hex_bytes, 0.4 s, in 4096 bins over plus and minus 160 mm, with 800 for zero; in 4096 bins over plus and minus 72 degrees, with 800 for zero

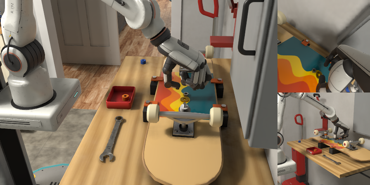R 134 480 840, -1 100 0, 98 1 -18, 20, tips 24 38 155, 24 95 156, 9 62 105, -14 57 94, -30 56 84. Base. Camera 573, -2 50 87, 100 4 0

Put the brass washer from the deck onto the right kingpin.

7EA7EC994800800800D957FD7EE7FC801811802800800800800800800800800800800800800
